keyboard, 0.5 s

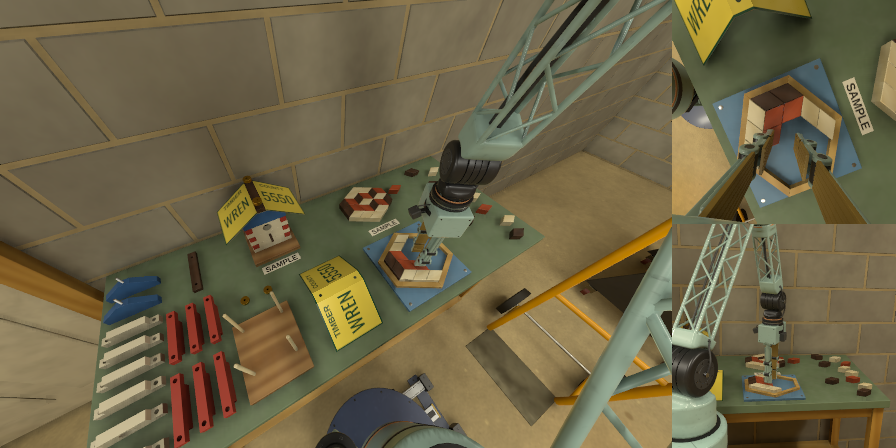R 266 606 381, 0 100 0, 3 0 100, 40. Base. Camera 671, 0 77 64, 100 0 0

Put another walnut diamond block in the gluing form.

> d41 r11 w30 q10 z6
